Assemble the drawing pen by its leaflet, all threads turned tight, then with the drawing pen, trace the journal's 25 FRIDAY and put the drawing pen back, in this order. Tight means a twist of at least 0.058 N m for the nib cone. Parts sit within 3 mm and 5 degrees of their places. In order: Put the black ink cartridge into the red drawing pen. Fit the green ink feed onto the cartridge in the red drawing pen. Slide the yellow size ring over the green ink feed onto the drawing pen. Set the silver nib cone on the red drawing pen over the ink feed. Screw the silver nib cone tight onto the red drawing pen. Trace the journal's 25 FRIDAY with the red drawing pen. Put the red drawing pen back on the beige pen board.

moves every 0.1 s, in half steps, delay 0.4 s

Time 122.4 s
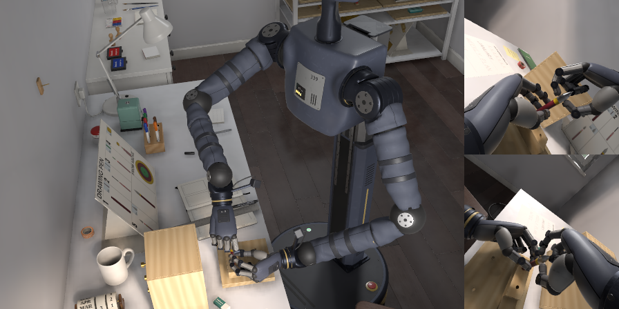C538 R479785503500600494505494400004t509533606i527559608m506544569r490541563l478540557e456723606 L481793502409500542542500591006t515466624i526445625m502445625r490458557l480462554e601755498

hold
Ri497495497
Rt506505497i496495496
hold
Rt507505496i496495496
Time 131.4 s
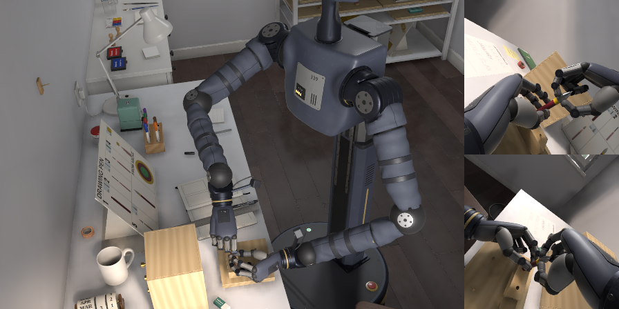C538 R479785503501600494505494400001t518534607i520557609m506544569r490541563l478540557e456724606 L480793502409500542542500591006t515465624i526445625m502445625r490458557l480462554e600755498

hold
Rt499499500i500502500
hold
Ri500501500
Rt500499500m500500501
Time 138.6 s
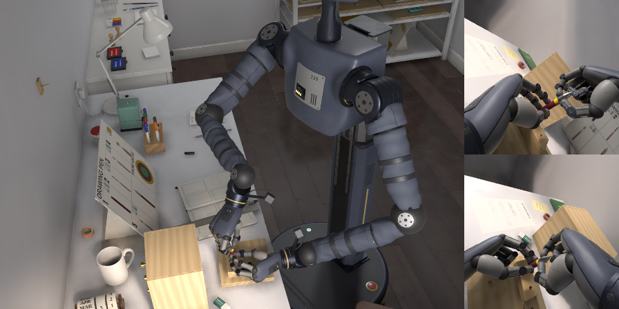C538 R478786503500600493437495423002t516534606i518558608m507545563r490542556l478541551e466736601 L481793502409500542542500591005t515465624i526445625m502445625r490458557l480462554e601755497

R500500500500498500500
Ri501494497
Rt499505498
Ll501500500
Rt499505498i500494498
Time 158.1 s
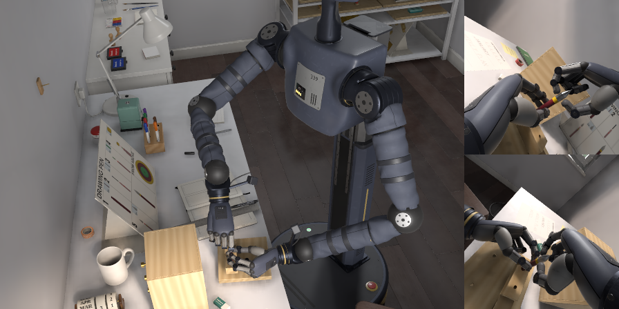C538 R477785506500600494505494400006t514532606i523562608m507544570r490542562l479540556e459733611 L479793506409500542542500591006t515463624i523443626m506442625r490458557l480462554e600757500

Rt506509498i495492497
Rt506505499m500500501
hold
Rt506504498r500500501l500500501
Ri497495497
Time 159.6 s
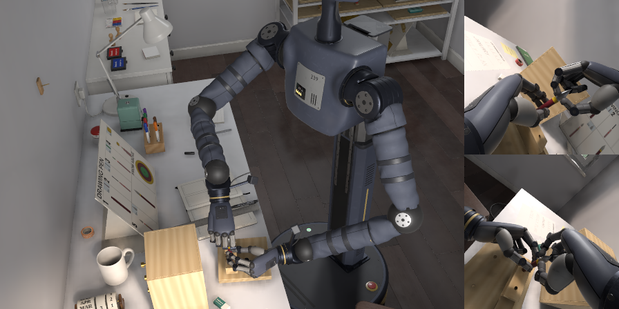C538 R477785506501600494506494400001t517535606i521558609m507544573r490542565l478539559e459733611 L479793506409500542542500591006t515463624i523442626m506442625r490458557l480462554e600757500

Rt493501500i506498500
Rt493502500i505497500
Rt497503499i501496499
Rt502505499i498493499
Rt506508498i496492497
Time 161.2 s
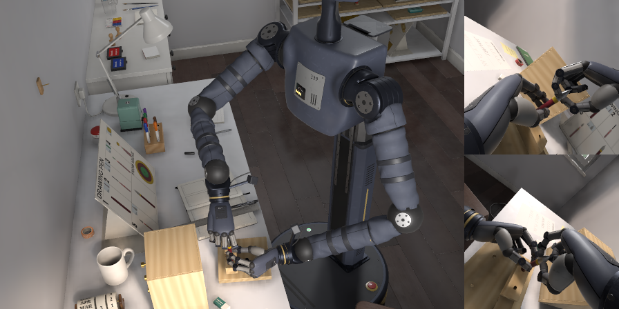C538 R477785506501600494505494400000t512537607i524556609m507544573r490542565l478539559e458733611 L479793506409500542542500591006t515463624i523442626m506442625r490458557l480462554e600757500

Rt498499499i502502499
Rt497497500i503504500
Rt499497500i501505500
Rt502497500i497504500
Rt506498500i494503500
Rt507498500i493502500
Rt499500500i501500500
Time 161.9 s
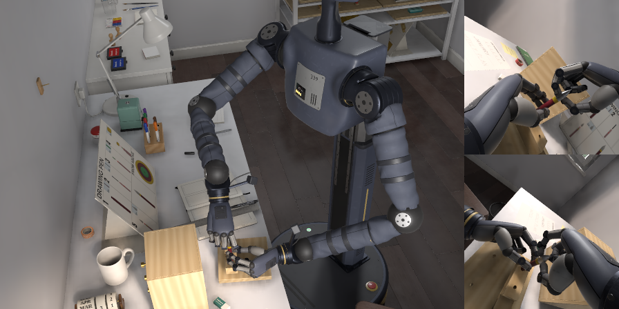C538 R477785506500600494505494400002t510535606i527559608m507544573r490542565l478539559e458733611 L479793506409500542542500591006t515463624i523442626m506442625r490458557l480462554e600757500

Rt501498500i498501500m500499501r500499501
Rt501498501
Ri496502500
Ri498501500
R500500497
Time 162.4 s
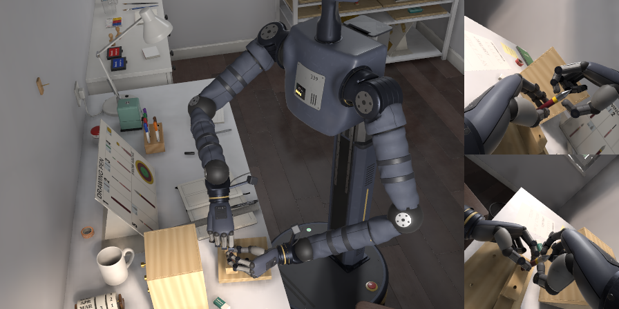C538 R477785506500600494505494400006t515532606i522562608m507544573r490541565l478539559e459733611 L479793506409500542542500591006t515463624i523442626m506442625r490458557l480462554e600757500

hold
hold
hold
Rt500505500i500495500
hold
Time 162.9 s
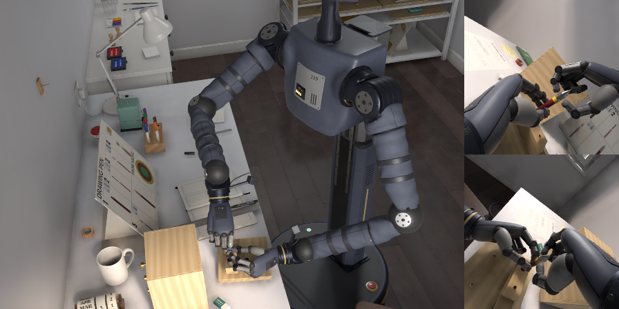C538 R477785506500600494505494400009t517530607i518564608m507543574r490541566l478539559e459733611 L479793506409500542542500591006t515463624i523442626m506442625r490458557l480462554e600757500

Ri500495500
Rt500498500i500495500
Rt500498499i500498499
Rt501502498i501497498m500500498r500500498l501500499
Rt501505497i501497497m500500497r500500497l501500497
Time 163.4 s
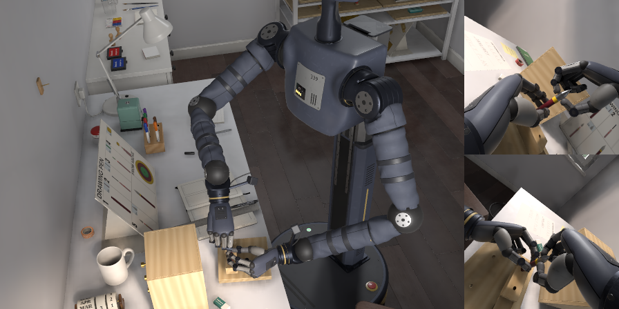C538 R477785506500600494505494400003t517534607i518560608m507543574r490541566l478539559e459733611 L479793506409500542542500591006t515463624i523442626m506442625r490458557l480462554e600757500

Rm500500497
Rt500505498i500495498m500500497r500500497
Rm500500497r500500497l501500498
Ri501495498m500500497l501501498
Rm500500497r500500497l500501498
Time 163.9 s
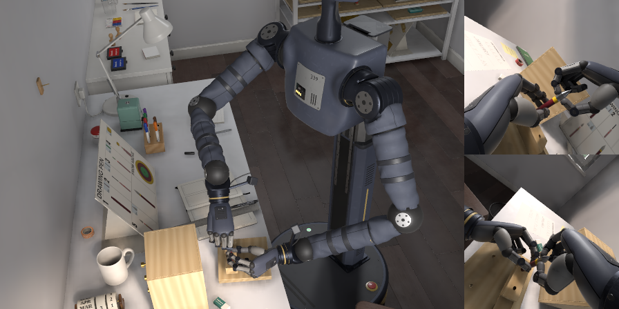C538 R477785506500600494505494400002t518534605i519558607m507543572r490541564l479539557e459733611 L479793506409500542542500591006t515463624i523442626m506442625r490458557l480462554e600757500

Rm500500497l500500498
Rm500500497r500501497l500500498
hold
Rm500501497r500501498l500501498
hold
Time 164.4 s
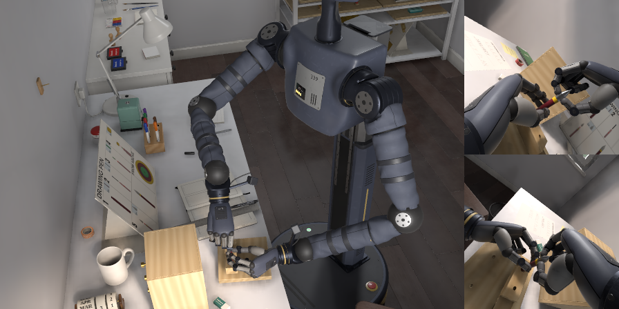C538 R477785506500600494505494400002t518534606i519558608m507543567r490540560l479540554e459733611 L479793506409500542542500591006t515463624i523442626m506442625r490458557l480462554e600757500

Rr499501498l500501499
hold
hold
hold
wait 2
Ri501496498m500500501r500500501l500500501
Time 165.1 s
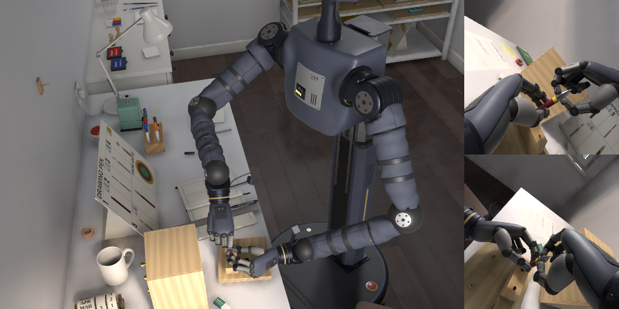C538 R477785506500600494505494400002t518534606i519558608m507544563r490542556l478541551e459733611 L479793506409500542542500591006t515463624i523442626m506442625r490458557l480462554e600757500

Rt500499500i500503500m500500502r500499502
Rt500498500i501505500m500500503l500499502
Rt497498500i503504500r500499502l501499502
Rt493500500i506501500m500500502r500500502
Rt490501500i508497500m500500502r500500502l501500502
Rt492502500i507496500
Rt497503499i502495499m500500502r500500501
Rt503506499i498493498r500500501l500500501
Rt506508498i495492497
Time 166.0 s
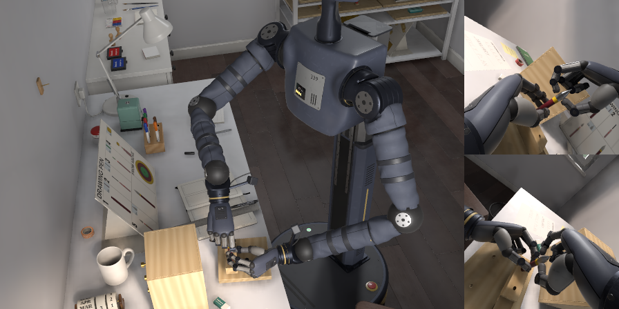C538 R477785506500600494505494400005t511533606i525561608m507544567r490541560l479540554e459733611 L479793506409500542542500591006t515463624i523442626m506442625r490458557l480462554e600757500

Rt506506499r500500501
Rm500500501
Rt506505498
Ri496495497
Rt507504497
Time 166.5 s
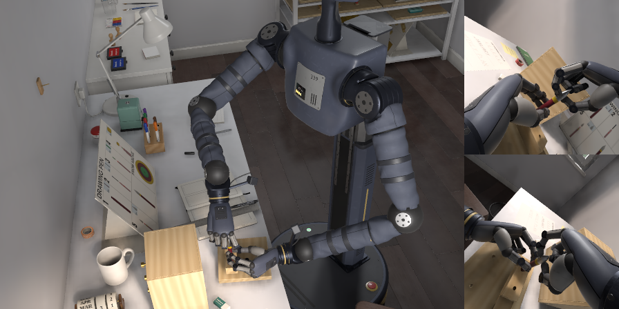C538 R477785506500600494505494400000t509537606i526555607m507544569r490541561l478540555e459733611 L479793506409500542542500591006t515463624i523442626m506442625r490458557l480462554e600757500

Ri496495497l501500501
Rt508505497
Rt507506497i498495497
hold
Rt501499500i499501500
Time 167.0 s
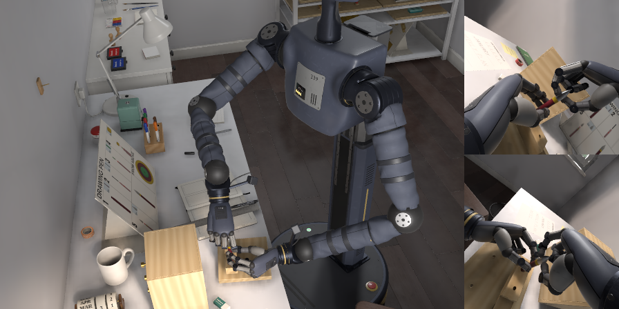C538 R477785506500600494506494400000t511535606i523556608m507544570r490541562l478540556e459733611 L479793506409500542542500591006t515463624i523442626m506442625r490458557l480462554e600757500

Ri499503499
Rt500497499i500505499
Rt499498499i502503499r500500501
Rt496499500i505501500
Rt493501500i506498500
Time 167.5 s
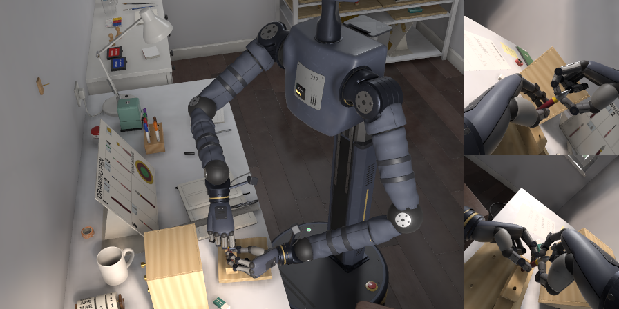C538 R477785506500600494505494400002t515534606i521559608m507544570r490541562l479540556e459733611 L479793506409500542542500591006t515463624i523442626m506442625r490458557l480462554e600757500

Rt493502500i506497500
Rt496503500i502496500
Rt501505499i499494499
R500498500t505508499i495492498
Rt506508498i495492497
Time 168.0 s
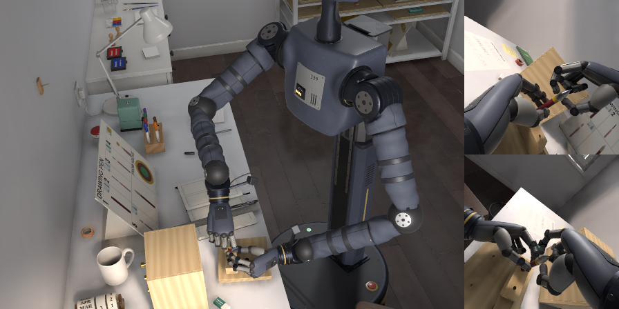C538 R477785506500600494505494400004t509533605i528560607m507544570r490541563l479540556e459733611 L479793506409500542542500591006t515463624i523442626m506442625r490458557l480462554e600757500

Rt505505499i496495498
Rt506505498
hold
Ri498495497
hold
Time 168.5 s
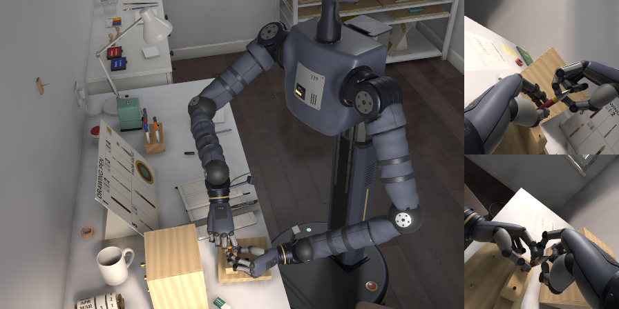C538 R477785506500600494505494400000t509537606i526555608m507544570r490541563l479540556e459733611 L479793506409500542542500591006t515463624i523442626m506442625r490458557l480462554e600757500

hold
Ri497495497
hold
Rt506505497
Rt501498499i501501499
Rt500497499i504503499
R500500500
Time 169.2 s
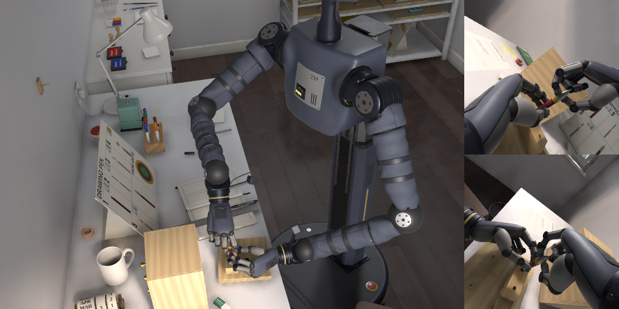C538 R477785506500600494505494400000t509537606i524556609m507544570r490541563l479540556e459733611 L479793506409500542542500591006t515463624i523442626m506442625r490458557l480462554e600757500

Rt498499500
Ri502500500
Rt497500500
Rt499501500i501499500
Rt501503500i498497499
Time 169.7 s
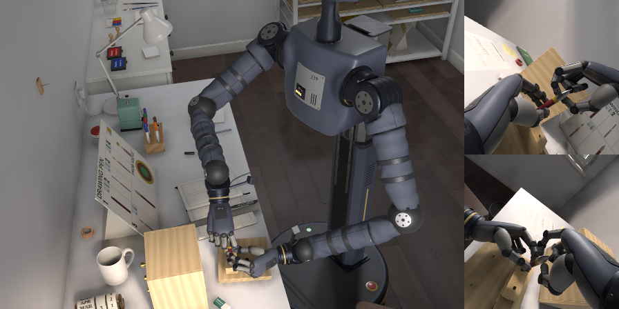C538 R477785506500600494505494400003t509534605i527559608m507544570r490541563l479540556e459733611 L479793506409500542542500591006t515463624i523442626m506442625r490458557l480462554e600757500

Rt504506499i496494498
Rt506508498i495492497
Rt506505499i496494498
hold
hold
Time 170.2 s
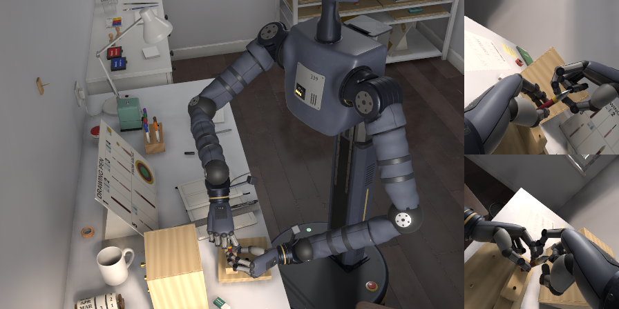C538 R477785506500600494505494400000t508536605i528557607m507544570r490541563l479540556e459733611 L479793506409500542542500591006t515463624i523442626m506442625r490458557l480462554e600757500

hold
hold
hold
hold
hold
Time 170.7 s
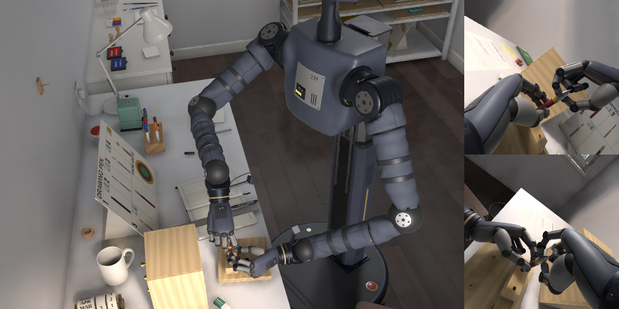C538 R477785506500600494505494400000t509537606i525555608m507544570r490541563l479540556e459733611 L479793506409500542542500591006t515463624i523442626m506442625r490458557l480462554e600757500

hold
Rt504505497
Rt502501498i500499498
Rt499498499i502503499
Rt499497500i503504500
Rt501497501i500505501
Rt505497500i496504500
Rt508498500i493503500
Rt507498500i493502500
Rt499500501i500501501m500500501
